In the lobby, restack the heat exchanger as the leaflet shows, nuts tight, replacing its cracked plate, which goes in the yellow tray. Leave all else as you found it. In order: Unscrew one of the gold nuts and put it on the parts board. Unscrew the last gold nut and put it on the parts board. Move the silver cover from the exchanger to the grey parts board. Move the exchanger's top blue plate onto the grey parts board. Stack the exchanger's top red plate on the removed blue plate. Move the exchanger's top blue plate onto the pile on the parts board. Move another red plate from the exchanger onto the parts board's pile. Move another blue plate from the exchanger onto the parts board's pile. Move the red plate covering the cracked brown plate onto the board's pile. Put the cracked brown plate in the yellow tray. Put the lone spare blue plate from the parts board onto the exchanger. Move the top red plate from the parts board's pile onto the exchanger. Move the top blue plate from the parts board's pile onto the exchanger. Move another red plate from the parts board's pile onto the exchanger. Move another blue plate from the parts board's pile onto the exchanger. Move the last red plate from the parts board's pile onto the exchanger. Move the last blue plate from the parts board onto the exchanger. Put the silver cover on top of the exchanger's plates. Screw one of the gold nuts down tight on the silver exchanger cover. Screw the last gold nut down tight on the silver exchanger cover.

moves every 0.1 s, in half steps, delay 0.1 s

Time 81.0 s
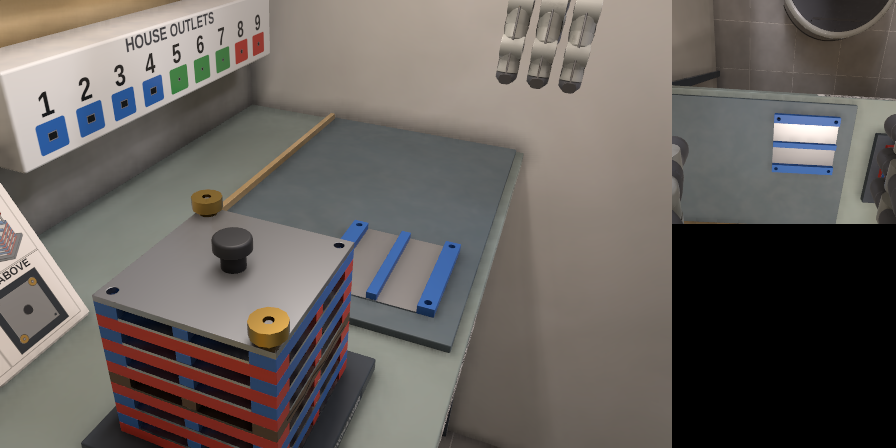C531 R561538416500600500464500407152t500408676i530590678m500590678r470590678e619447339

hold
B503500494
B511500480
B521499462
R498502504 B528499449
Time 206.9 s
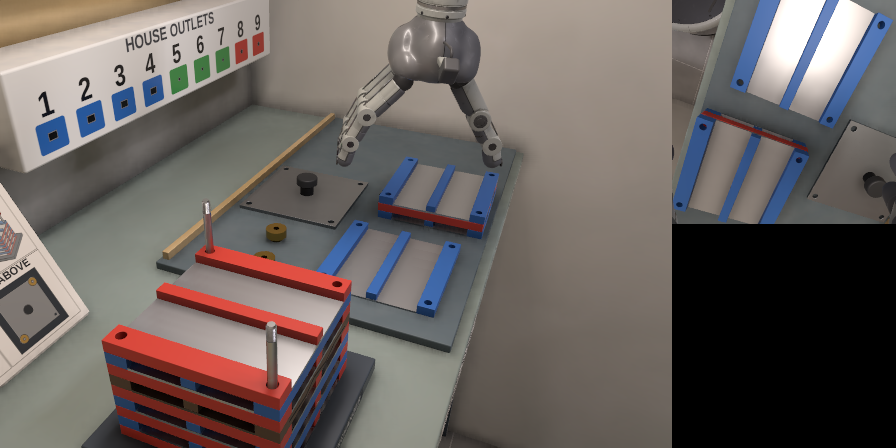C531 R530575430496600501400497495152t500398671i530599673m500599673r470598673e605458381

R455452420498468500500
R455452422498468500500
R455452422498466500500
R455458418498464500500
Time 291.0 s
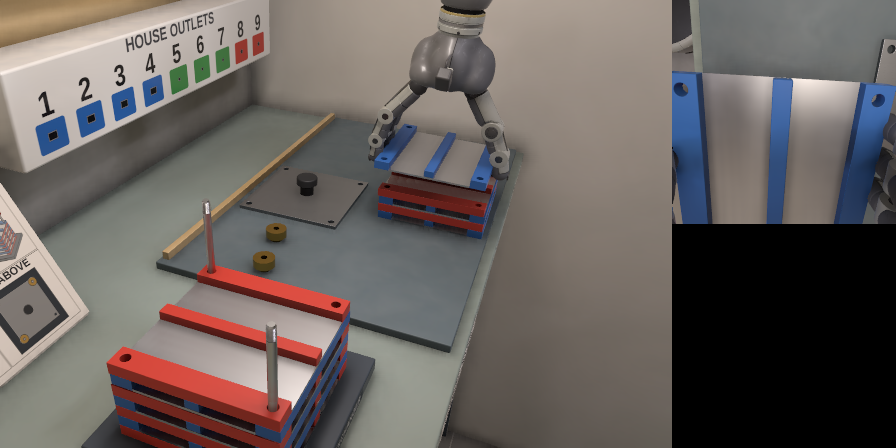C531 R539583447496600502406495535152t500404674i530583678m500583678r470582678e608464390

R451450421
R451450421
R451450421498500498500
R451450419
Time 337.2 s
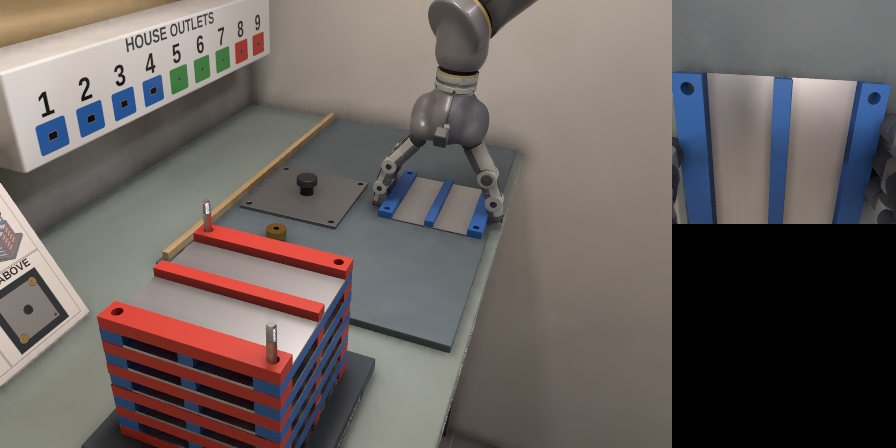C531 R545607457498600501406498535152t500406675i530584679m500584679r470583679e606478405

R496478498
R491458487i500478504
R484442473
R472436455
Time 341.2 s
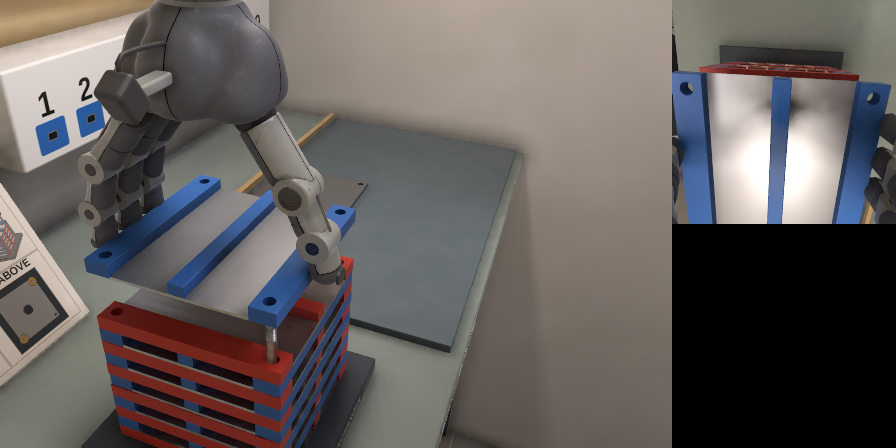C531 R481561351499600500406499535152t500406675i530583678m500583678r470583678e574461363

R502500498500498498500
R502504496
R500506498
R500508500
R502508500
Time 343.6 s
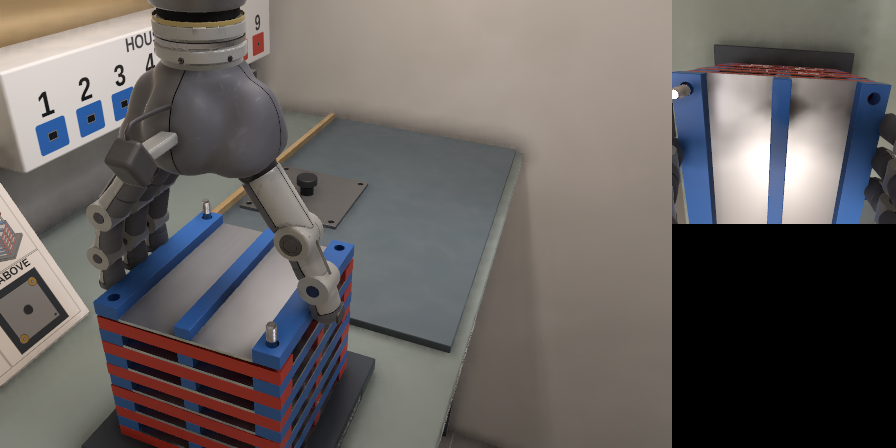C531 R481571350500600500406500535152t500406675i530583678m500583678r470583678e571463364

Rt500499500i500501500m500501500r500501500
R500500500t500498499i500502500m500502500r500502500
Rt500497499i500503501m500503501r500503501
Rt500496498i500503501m500503501r500503501
Rt500490493i500513495m500513495r500513495
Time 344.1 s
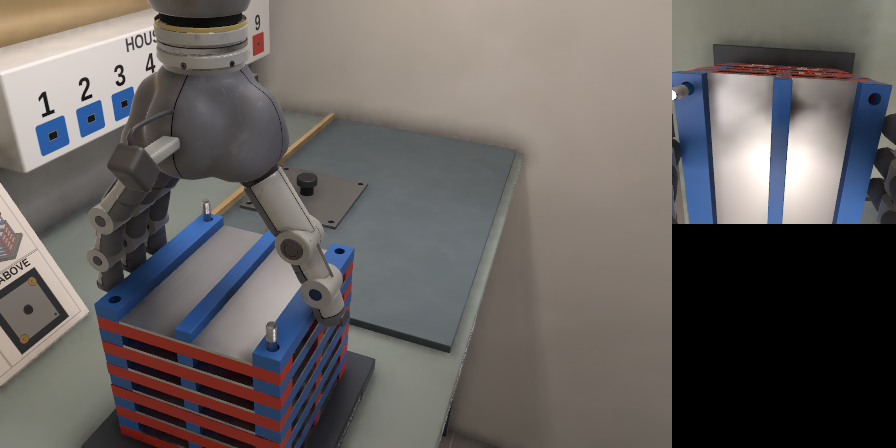C531 R481571350500600500406500534152t500402673i530588678m500588678r470587678e571463364

Rt500494496i500512495m500511495r500512495
Rt500498499i500509496
Rt500502501
hold
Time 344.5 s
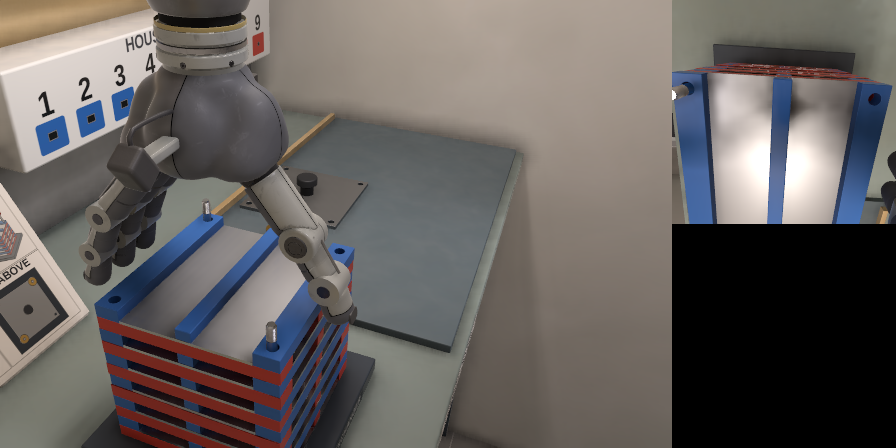C531 R481571350500600500406500534152t500397670i530599673m500598674r470599673e571464364

hold
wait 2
R500488500
R500474500
R501454506500498500500
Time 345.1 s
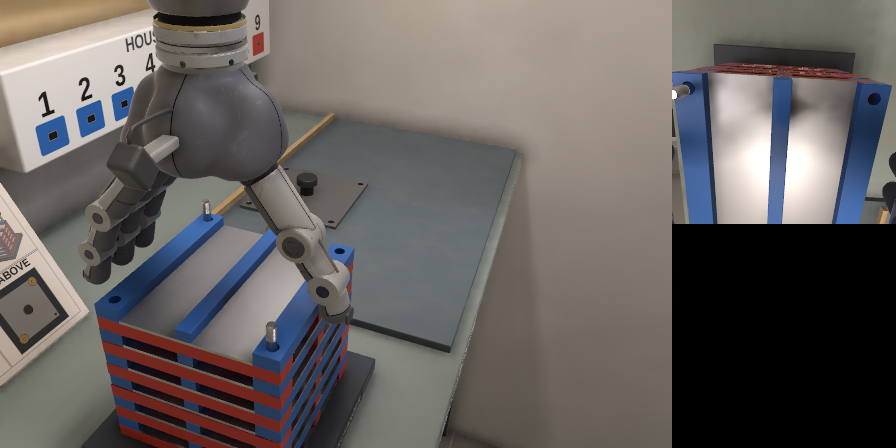C531 R481569350500600500406500534152t500399671i530599673m500598673r470599673e572463364

R503442516500494500500t500504502i500496502m500497502r500496502
R508448545500482500500t500512505i500488505m500489505r500488505
R512464575500470500500t500511505e526496526
R516482594500464500500t500507503i500491503m500490503r500491503e523504538
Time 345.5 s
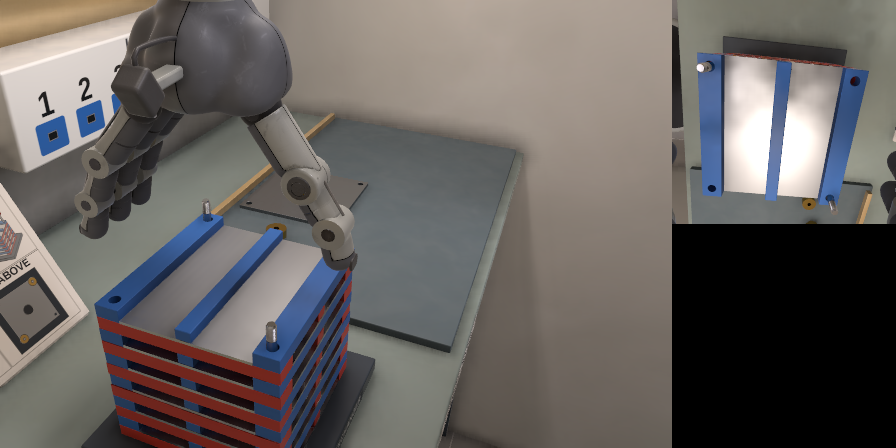C531 R482558357499600501403499525152t500405673i530592676m500593676r470592676e577460365

R515498600500462500500i500489501m500489501r500490501
R516502598500460498500t500502501i500487500m500488500r500487500
R515502600500460498500t500504501i500488500m500489500r500488500
R517504602500460500500t500512501i500488500m500489500r500488500
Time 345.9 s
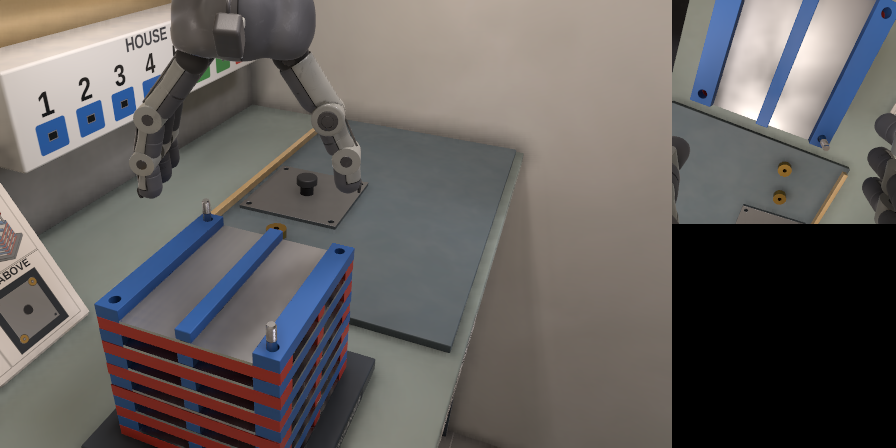C531 R485557379499600500400499494145t500410676i530577678m500578678r470578678e581463374

R517504602500462500500t500512500i500488500m500489500r500488500
R517508600500462498500t500510499i500488500m500489500r500488500
R514514598502460498500t500509499i500488500m500489500r500488500e506528547
R514526596502462500500t500509499i500488500m500489500r500488500
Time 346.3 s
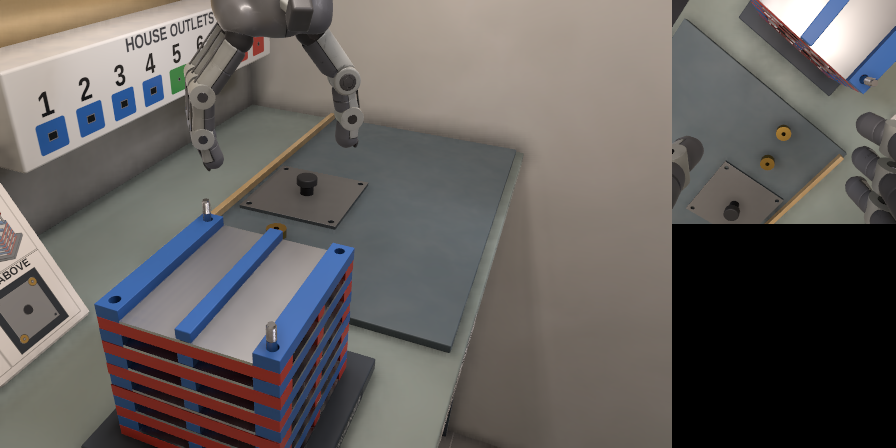C531 R489559401500600499406500465120t500422676i530563678m500565678r470564678e583467384

R516534596500464500500t500510500i500488500m500488500r500488500
R514542590500464500500t500511500i500488500m500488500r500488500
R514548588502464500500t500512500i500488500m500488500r500488500
R515550586502466500500t500512500i500488500m500488500r500488500
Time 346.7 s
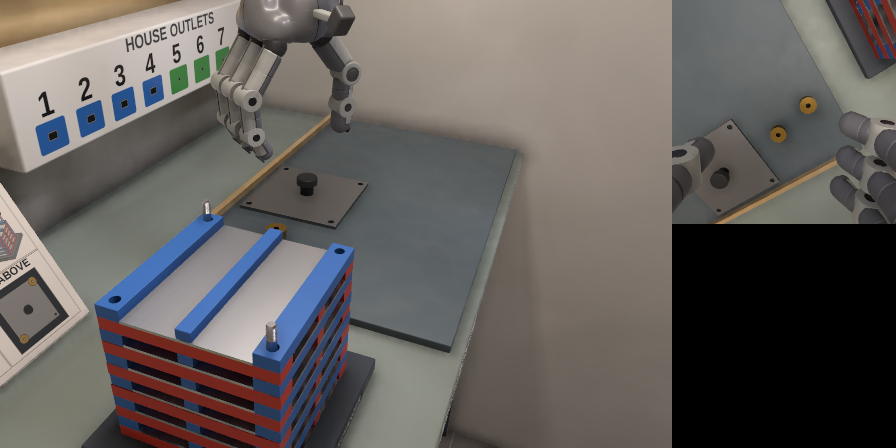C531 R491565420500600499418500442098t500431676i530551678m500553678r470551678e583474392

R515550586502466500500t500512500i500489500m500488500r500489500
R513552585502466500500t500512500i500495500m500495500r500495500
R513552585500466500500t500511500i500496500m500495500r500496500
R513550585500466500500t500511500m500496500e497560540
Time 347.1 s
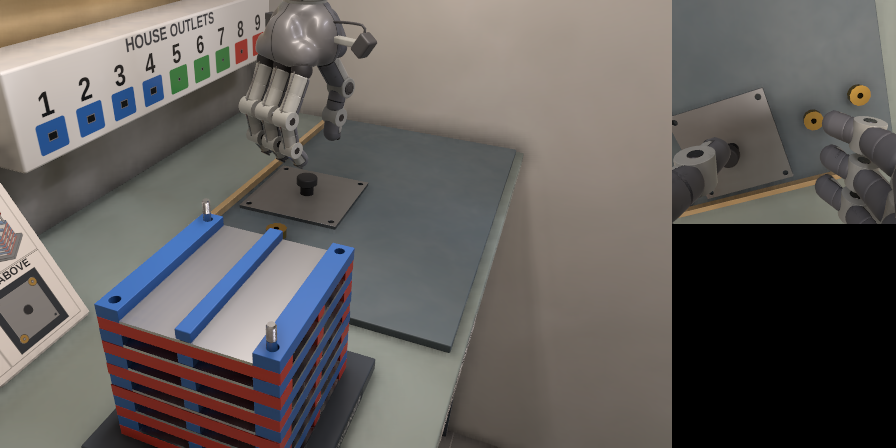C531 R494577439500600500437500422072t500445676i530539678m500540678r470539678e582484401

R513550583502468502500t500512500
R512546573502472502500t500501500m500499500
R511540559502478500500t500508499i500495499m500495499r500494499
R507532537502486500500t500504500i500499500m500499500r500499500
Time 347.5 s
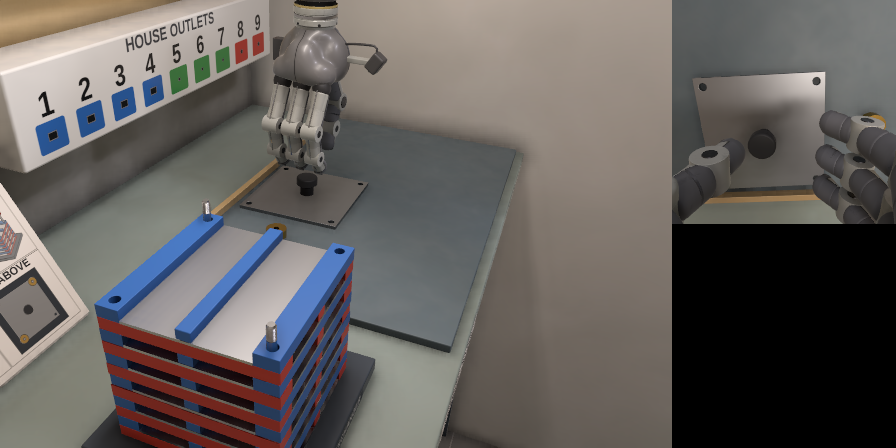C531 R497588457500600499458499409058t500456676i530537678m500537678r470537678e580497409

R502524518502492500500t500505500
Rt500507499i500499500m500498500r500499500
Rt500502500i500502500m500501500r500501500
R500498500r500501500
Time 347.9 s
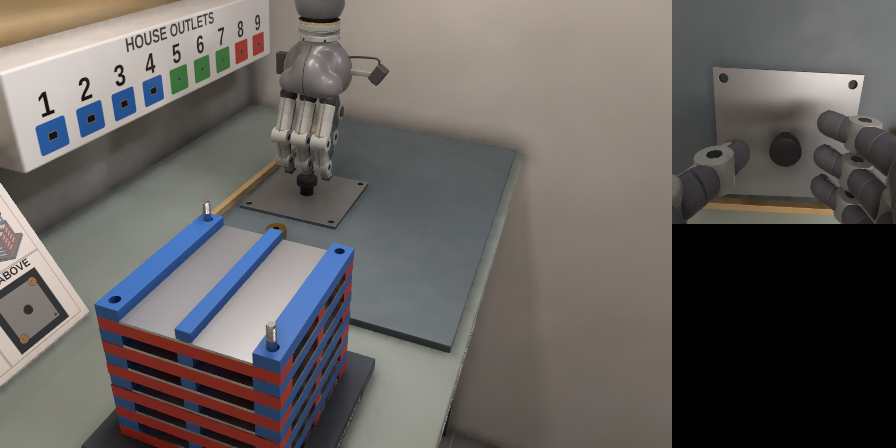C531 R498593463500600500465500406052t500460676i530535678m500535678r470535678e578502410

R500500500m500502500
R500502500
R496512504
R492522505
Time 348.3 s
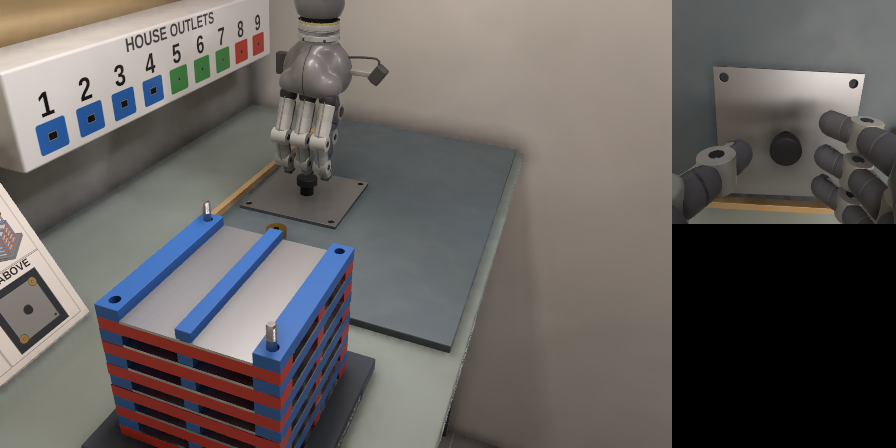C531 R498593463500600500465500406052t500461676i530537678m500536678r470536678e578503411

R492538505
R494548503t500504500i500496500m500496500r500496500
R496542504t500512500i500488500m500488500r500488500
R498530502t500512500m500488500
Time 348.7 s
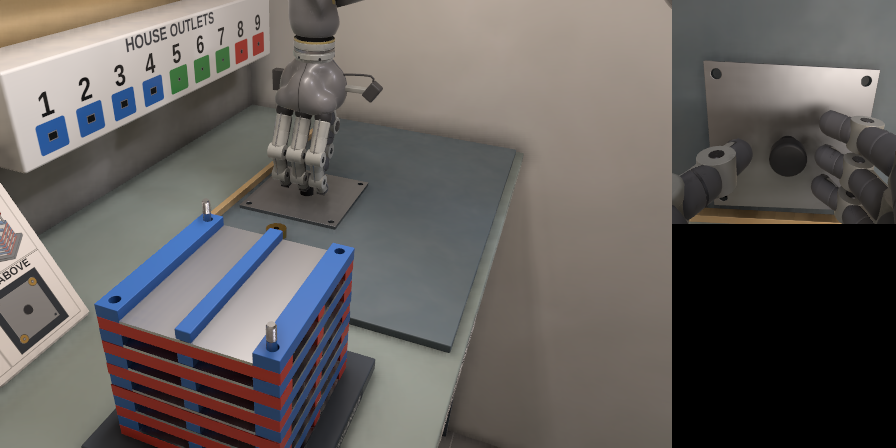C531 R496602464501600500465500406049t500463676i530535678m500535678r470534678e575509412

R500516500t500512500i500488500m500488500r500488500
R502504500t500512500i500488500m500501500r500488500
Rt500512500i500488500r500489500
Rt500509496i500497498m500493497r500497498
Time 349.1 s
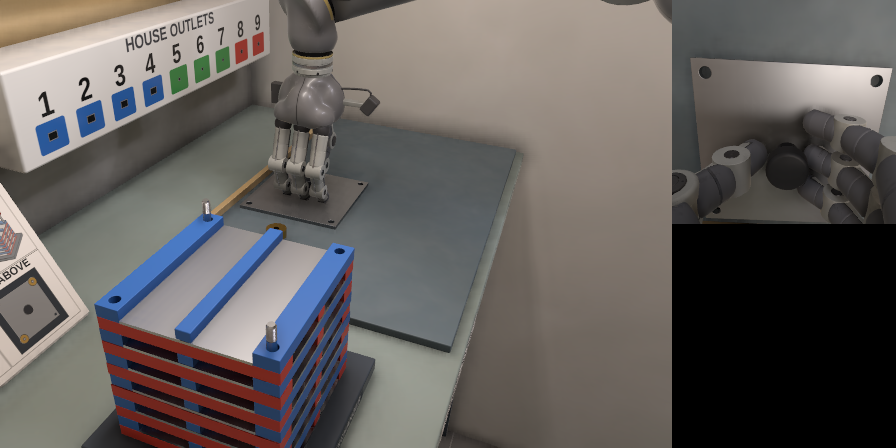C531 R496605464500600500465500406028t500475676i530522678m500526679r470522678e575509412

R500500498t500518491i500494496m500483495r500494496
R498490496t500525485i500491494m500476492r500491494
R499474494t500525487m500478493
R500450482t500526487i500492497m500473492r500491497
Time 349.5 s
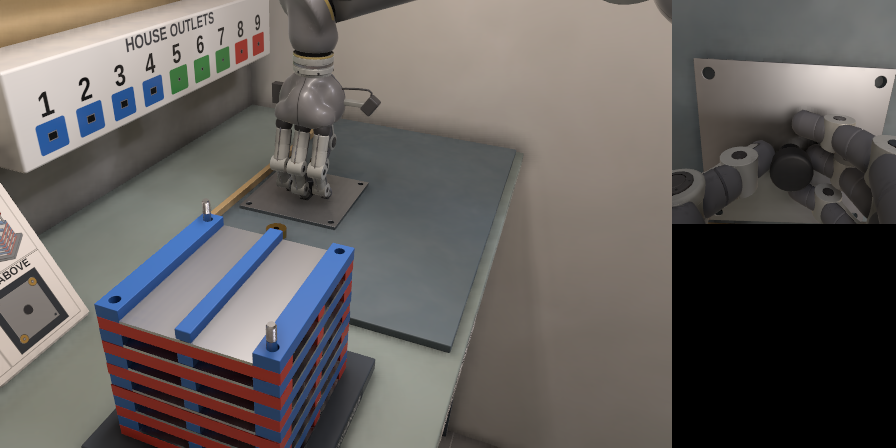C531 R496605464500600500465500406023t500481674i530513674m500528678r470513675e576509412

R497432466t500524488i500496499m500472491r500493498e517454489
R495424443m500471491r500494499e521444484
R492426427m500470491e518434475
R491428419e517434469
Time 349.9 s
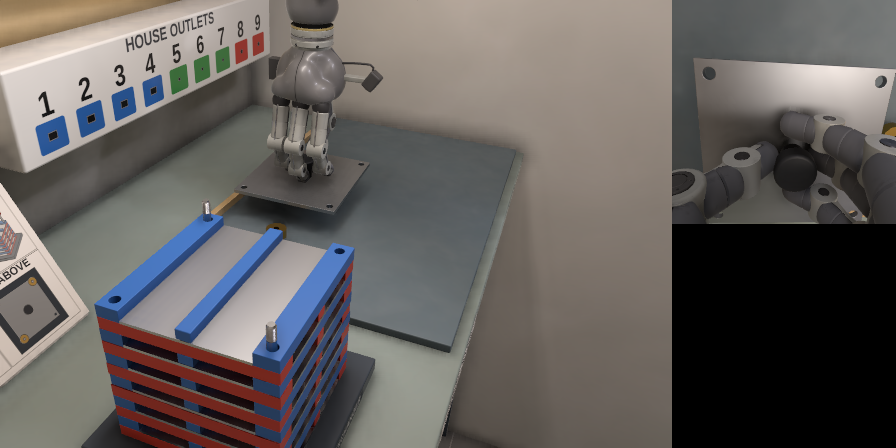C531 R495590454500600500465500406023t500483673i530506672m500529678r470510674e580495408

R491430417e515438467
R493432417498500500500t500524489i500499501m500469490r500495498e513442465
R491428417
R491428417
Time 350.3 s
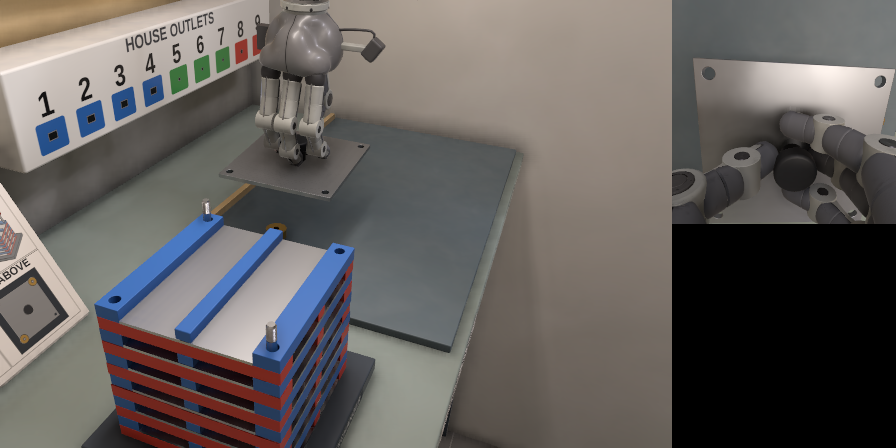C531 R493575436500600501465501406022t500483673i530505672m500529679r470510674e583482400

R489430415496498500500
R490438413
R490444409
R491456401
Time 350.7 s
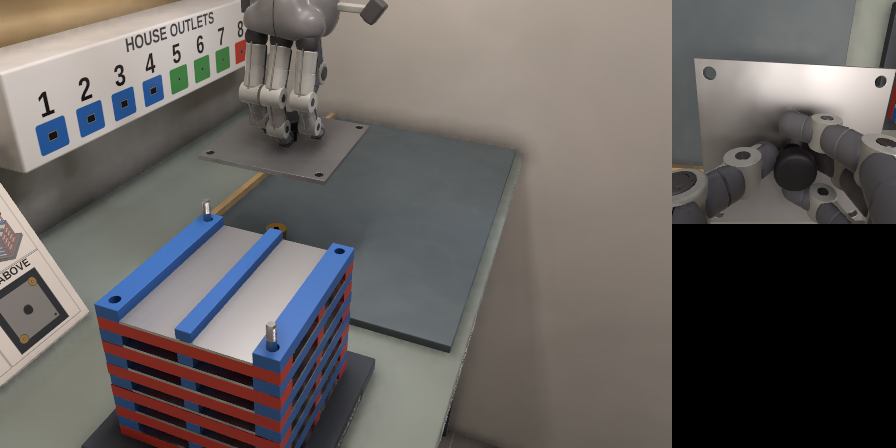C531 R491561417500600499465499406022t500484674i530505673m500529679r470510675e585472391

R489468397498500502500
R489482397e502478472
R489490397m500468489r500494498
R489494395498500500500
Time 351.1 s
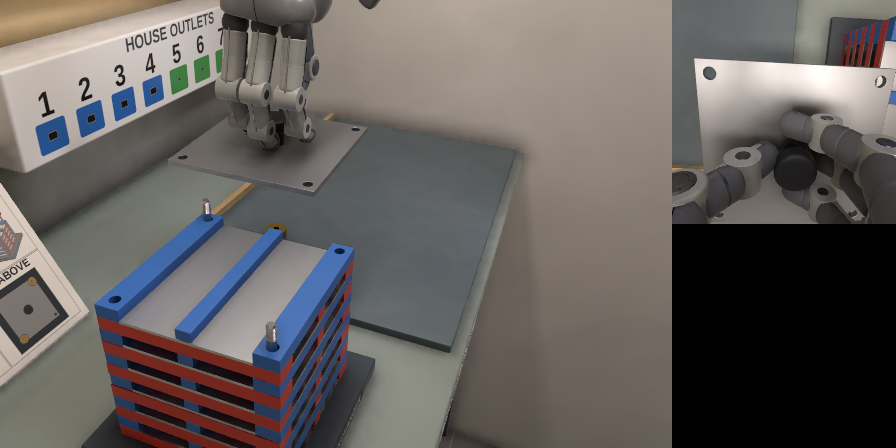C531 R489556394499600499465499406022t500484674i530505673m500529679r470510675e586466383

R489494393
R489494395
R489496397
R490500407e485496483
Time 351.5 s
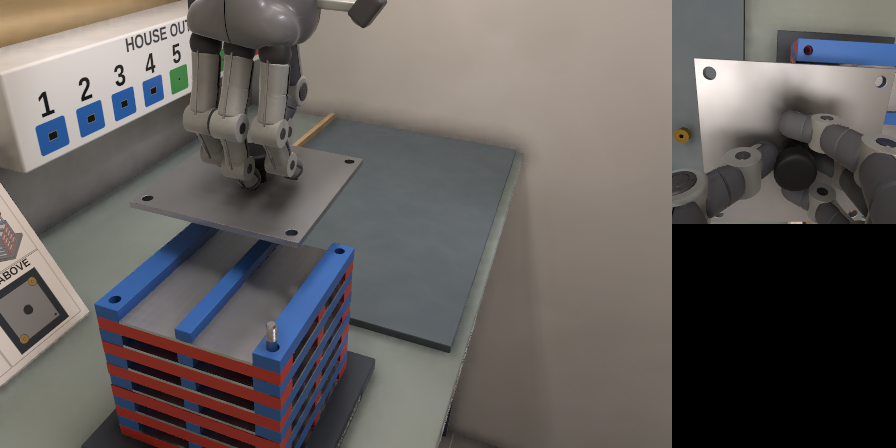C531 R487555370499600499465499406022t500484674i530505673m500529679r470509675e583463375

R493504423e487500489
R496510451
R498512474
R499508490498500502500
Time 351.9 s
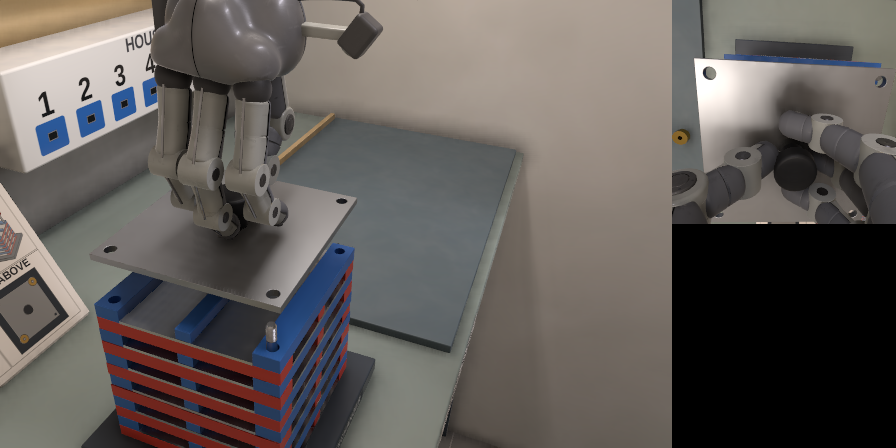C531 R485557356500600499465499406022t500484674i530505673m500529679r470509675e580463373

R500500498
R502496500498500500500
hold
Rt500523489m500467488
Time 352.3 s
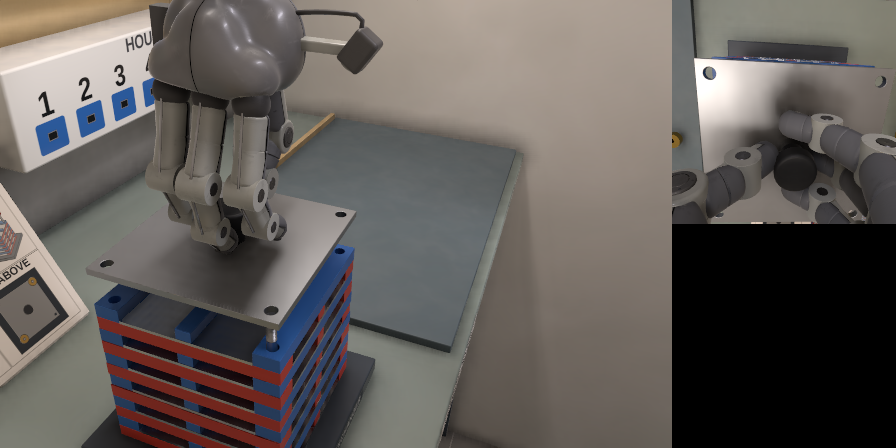C531 R485558355499600498465498406022t500484674i530505673m500529679r470509675e580463374

R500498502
R500502502498500502500
R500506504496500502500
R502506504
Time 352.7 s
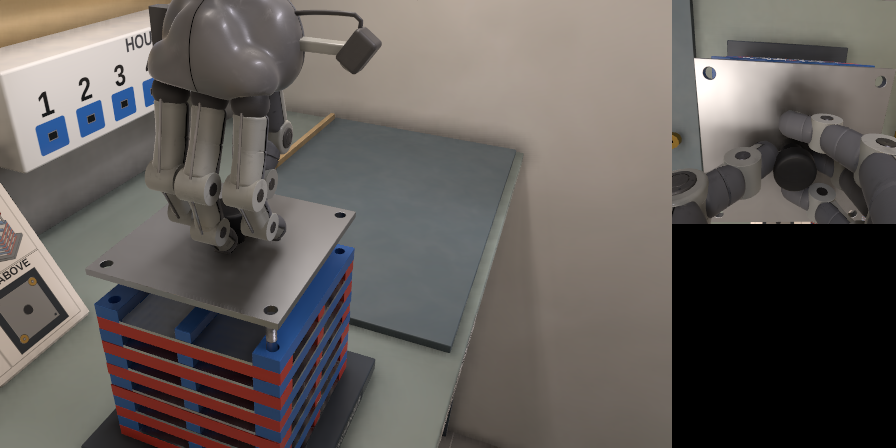C531 R485558355499600497465497406022t500483674i530505673m500529679r470509675e580463374

R502506502498500502500
R500508498
R500508500
R500508500
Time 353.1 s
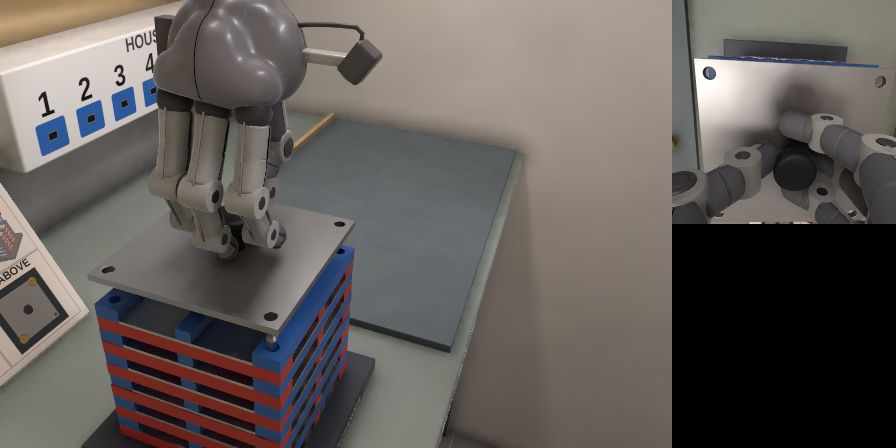C531 R485561355498600495465495406022t500483674i530505673m500529679r470509675e580464376

R502508500
hold
hold
R500496500
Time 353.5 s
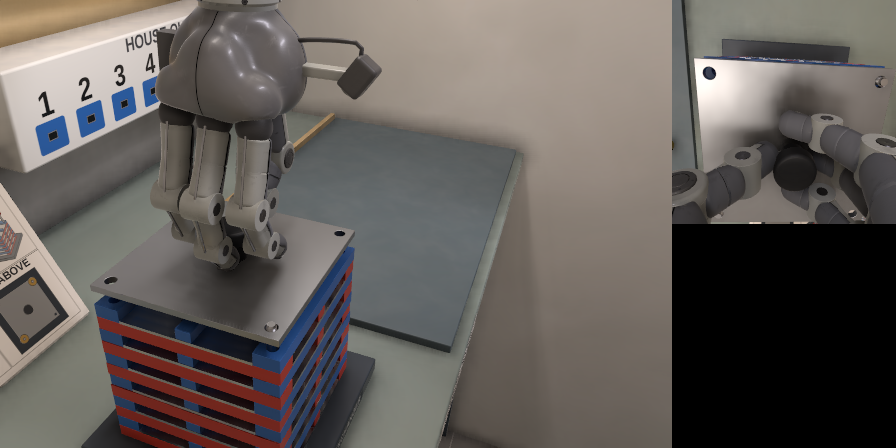C531 R485563355498600495465495406022t500483674i530505673m500529679r470509675e579465376

hold
R500498500
R500504500
R500510500
R500510500t500522490m500467487r500495498
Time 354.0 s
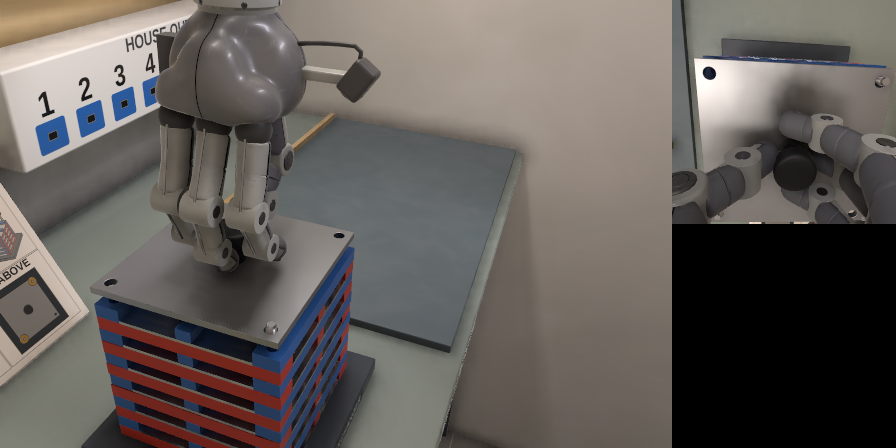C531 R485564355498600495465495406022t500483674i530505673m500529679r470509675e579465376

R500510500t500517493m500475492r500496499
R500506500t500506498m500491498r500499500
Rt500499500i500501500m500501500r500501500
Rt500498500i500502500m500502500r500502500
Rt500497500i500504501m500503500r500504500
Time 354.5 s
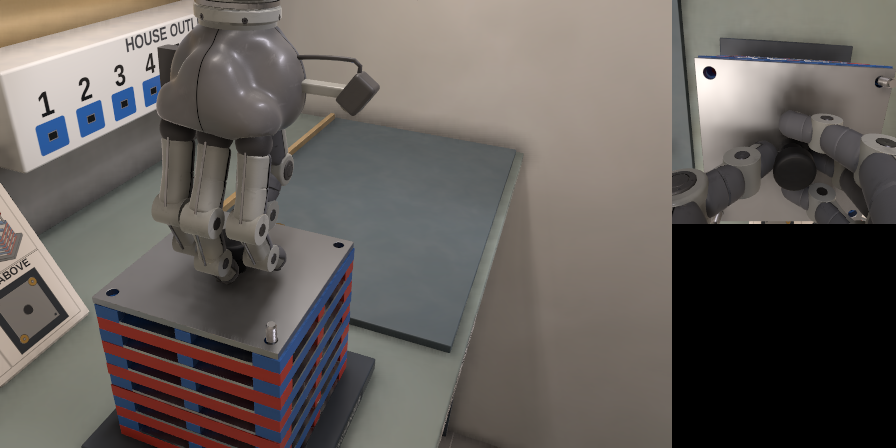C531 R485566355498600495465495406024t500482674i530505673m500530679r470510675e578465377

Rt500496500i500505501m500503500r500505500
Rt500485501i500520504m500510499r500518502
Rt500474501i500525504m500518498r500527502
R502500500t500471500i500526503m500513498r500531501
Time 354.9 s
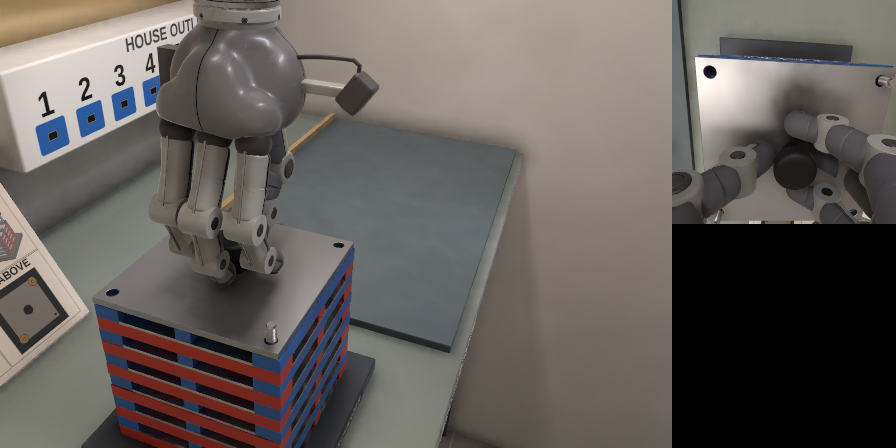C531 R485566355498600495465495406038t500476674i530516675m500537679r470520676e578465377

Rt500474500i500517502m500504499r500516501
Rt500481500i500510501m500495500r500505501
Rm500493501r500498501
Rt500494500
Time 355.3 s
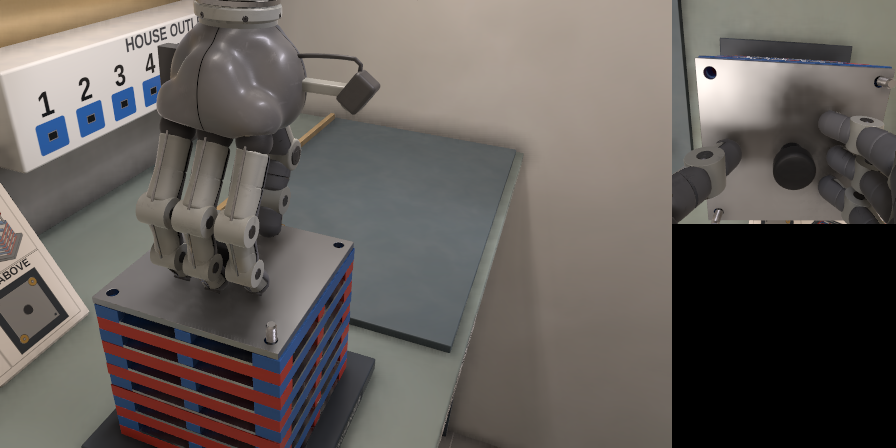C531 R485565355498600495465495406072t500449675i530538678m500544678r470542678e578465376

Rt500499501m500497500
Rt500503501
Rt500505501
Rt500507501
Rt500509501
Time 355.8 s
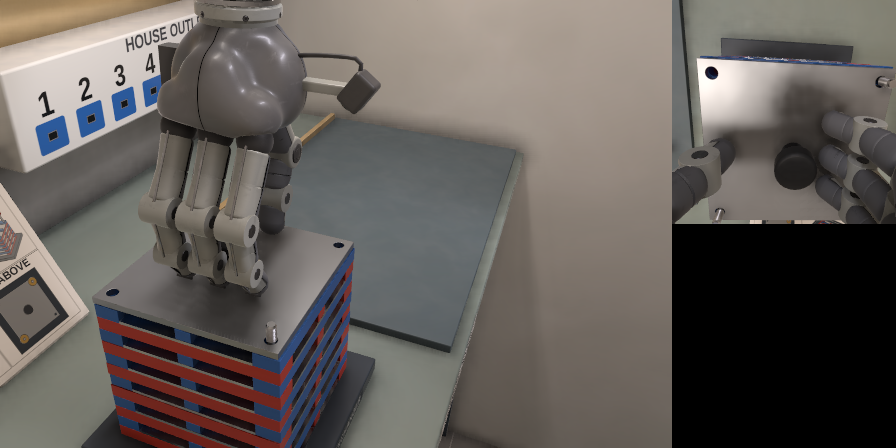C531 R485565356498600496465495406068t500448675i530539678m500540678r470540678e578465376

Rt500509501
Rt500509500
Rt500508500
Rt500508500
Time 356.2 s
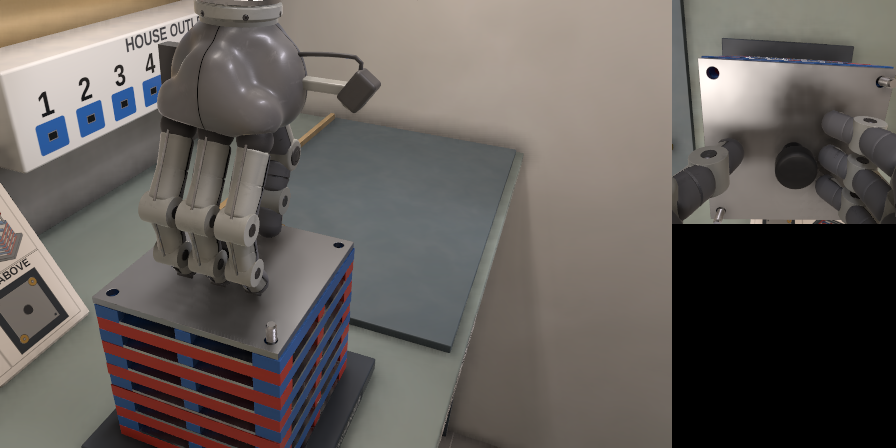C531 R485565356498600496465496406061t500455676i530539678m500540678r470540678e578465376

hold
hold
R500502498t500504499
hold
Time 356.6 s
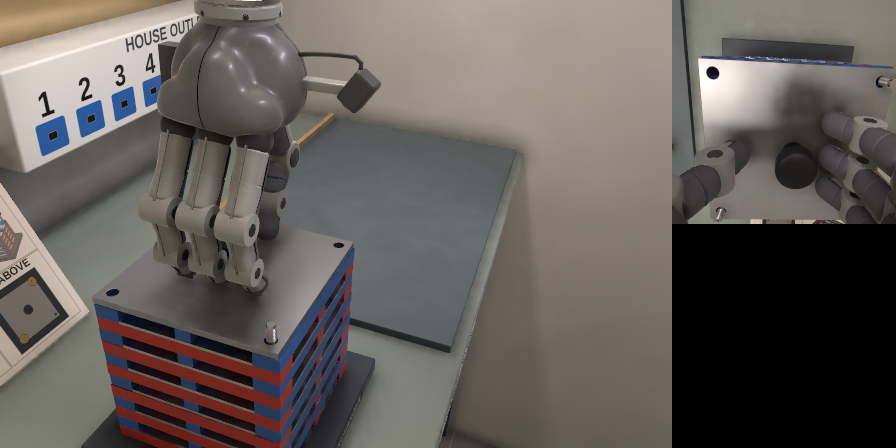C531 R485565356498600496465496406056t500460676i530539678m500540678r470540678e578465376

Rt500502499
Rt500500499
Rt500499500
R500498500t500498500
R500488500t500498501
R500474502t500504501i500496500m500496500r500496500
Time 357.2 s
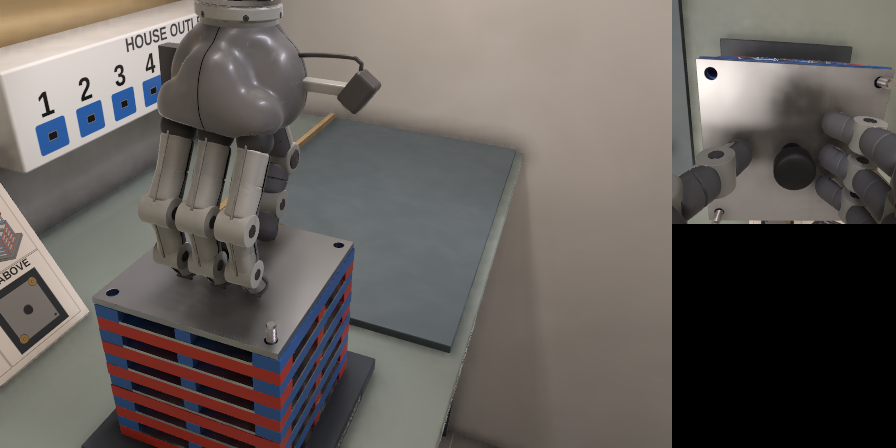C531 R485565355498600495465495406055t500461675i530539678m500540678r470540678e579465376

R499454514i500495500m500495500r500495500
R499444530t500505500m500495500r500495500
R501458560502498498500t500503500i500495500m500495500r500495500
R500478588502496498500t500504499i500499500m500498500r500498500
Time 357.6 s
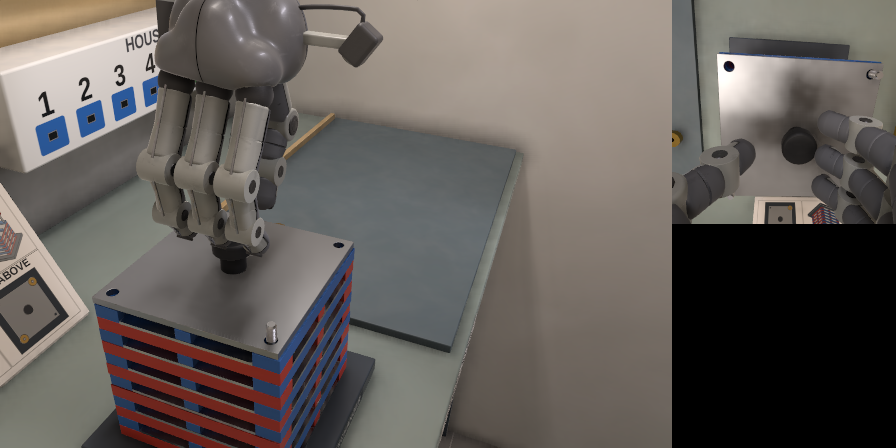C531 R485555360498600495466495406047t500465676i530534678m500535678r470535678e582463375

R499494602502496498500t500513497i500494499m500494499r500494499
R501502608502496498500t500504499i500499500m500498500r500498500
R501504604502496498500t500498500e499524536
R501504604502496500500t500494501e499526536
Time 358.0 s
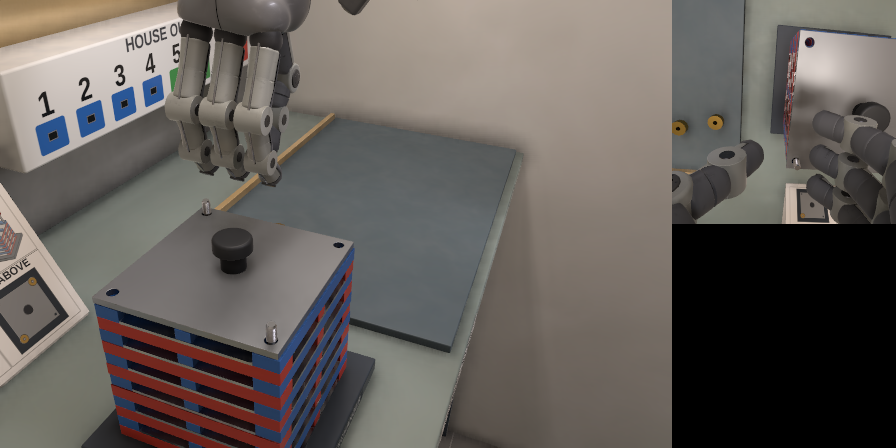C531 R485554383499600497469497405036t500472674i530531678m500531678r470531678e582467382

R499514602502496500500t500495501e495528534
R499526600504496500500e491532533
R500546592504496500500e489536535
R501562580502496500500e489540537
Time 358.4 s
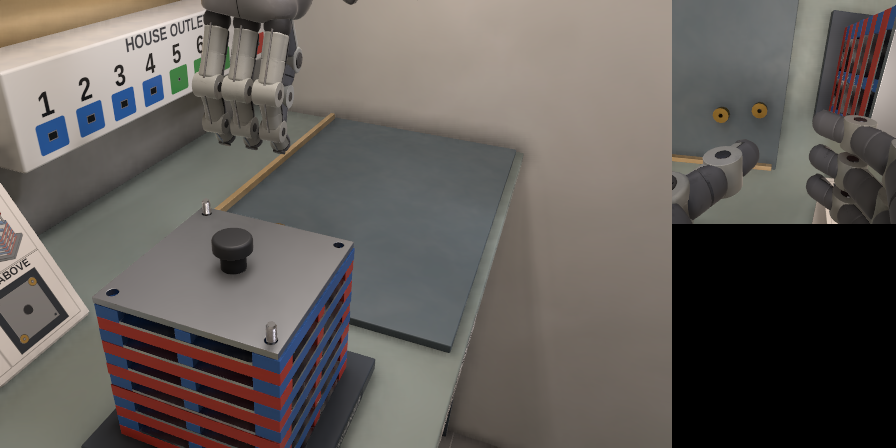C531 R485558406500600498472498404041t500467675i530531678m500531678r470532678e581474390

R500578568502496500500e487542537
R499586558504498500500e487544535
R499590552504498500500
R502588550
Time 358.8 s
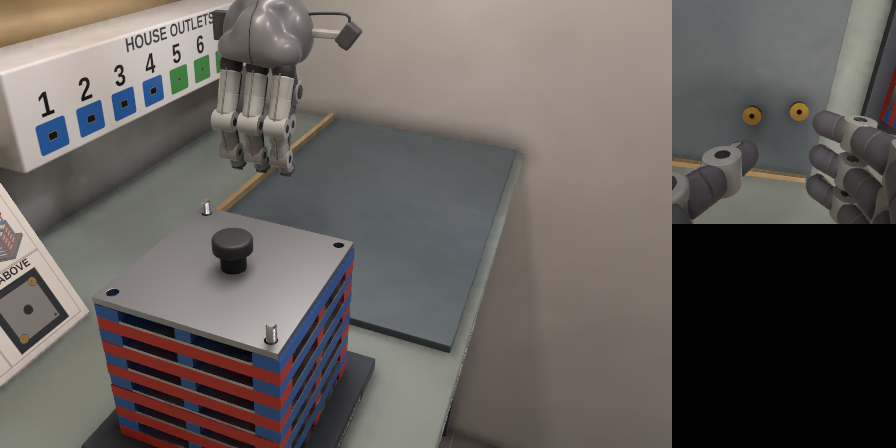C531 R485576421500600499474499403042t500467675i530531678m500531678r470532678e577485398

R500580544502498500500
R499568536
R500548522
R501530510
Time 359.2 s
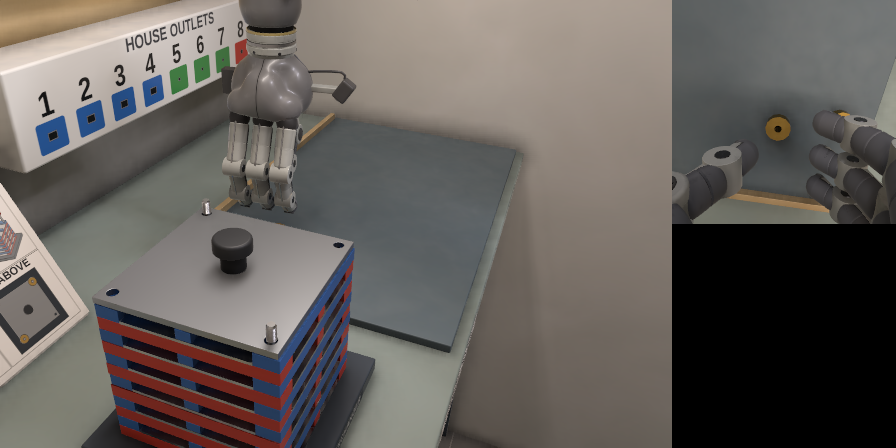C531 R485591429501600499475500403042t500467675i530531678m500531678r470532678e574492402

R502514504
hold
hold
hold
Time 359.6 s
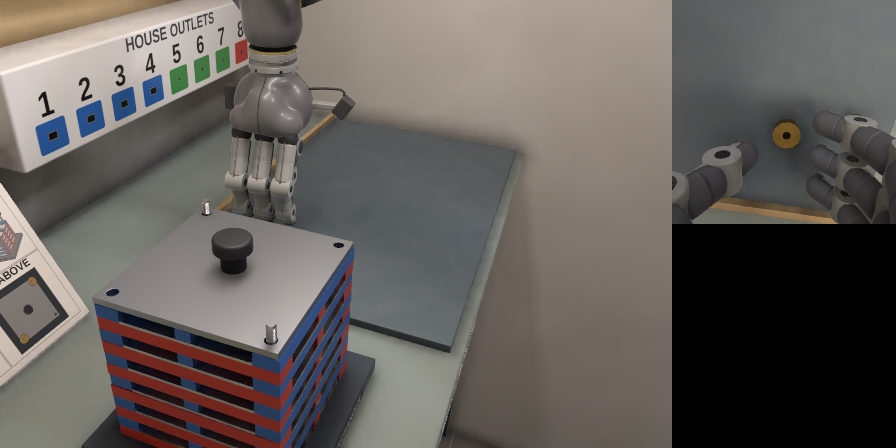C531 R485595431500600500475500403042t500467675i530531678m500531678r470532678e574494403

R500510498
R500524498
R500538498
R498544498t500503500i500496500m500496500r500496500
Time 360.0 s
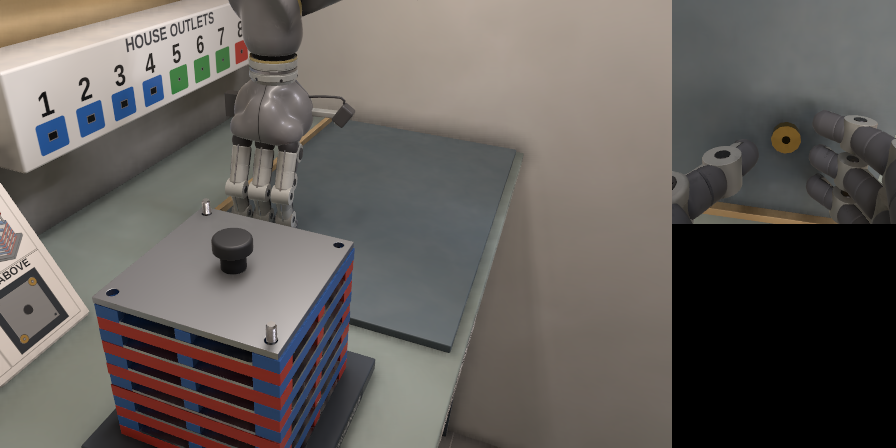C531 R485600430501600500475500403042t500467675i530531678m500531678r470532678e573496404

R498538498t500511500i500489500m500488500r500488500e499522512
R500526500i500489500m500488500r500488500
R502514502t500501500i500499500m500499500r500499500
Rt500502499i500500499m500500499r500500499
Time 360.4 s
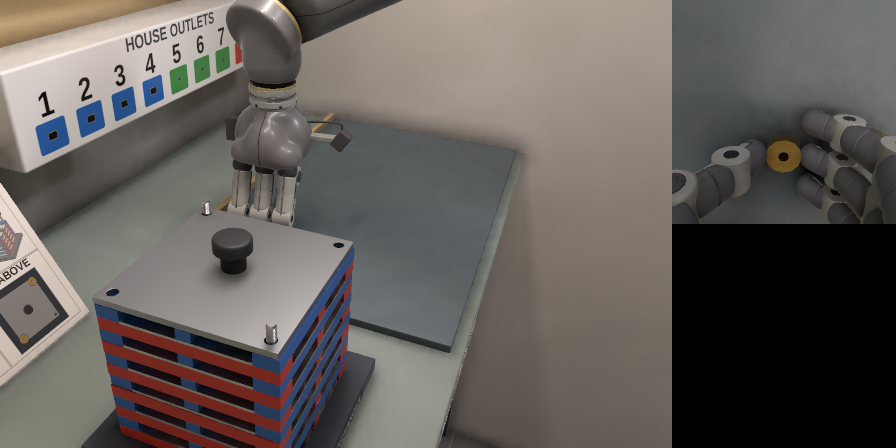C531 R485606430500600500475500403026t500474676i530522678m500523678r470522678e573500406

Rt500503498i500500499m500499498r500501499
Rt500506498i500497499m500496499r500496499
Rt500505499i500497500r500497500
Rm500496500
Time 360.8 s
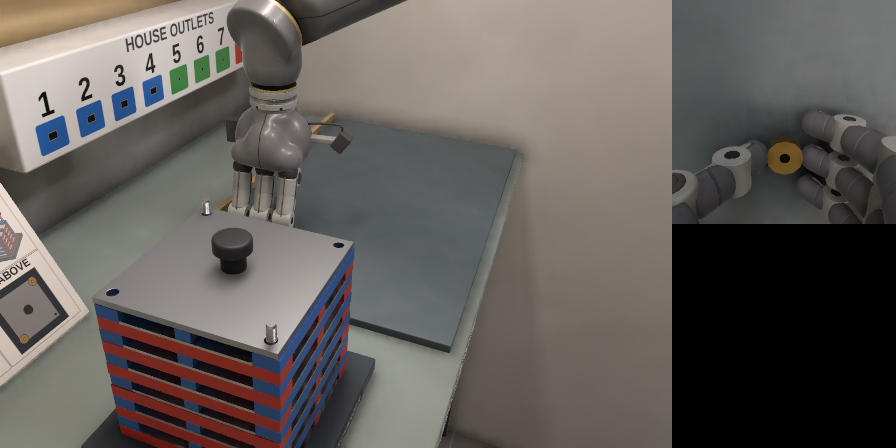C531 R485606430500600500475500403025t500476674i530522677m500524678r470521677e573500406

hold
Rm500495499
R500498498
R500488498500498500500r500499500
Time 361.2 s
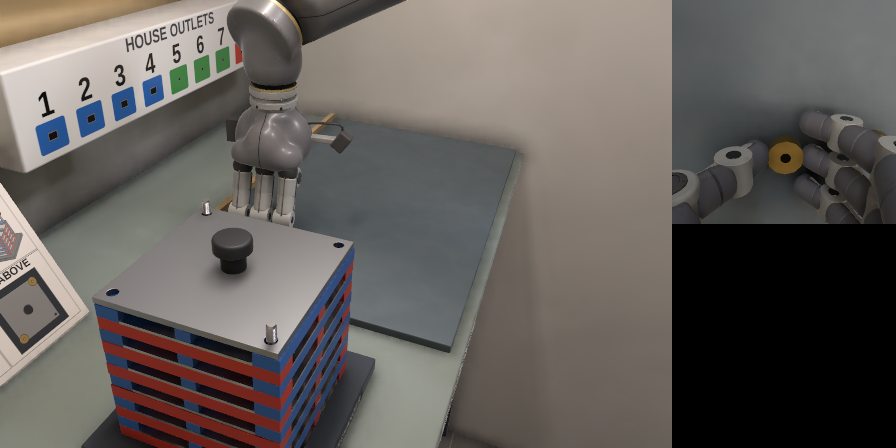C531 R485606430500600500475500403025t500476675i530521677m500524678r470520677e573500406

R498474498
R497452490500494500500
R496434482500490500500i500499500
R493418469500484500500
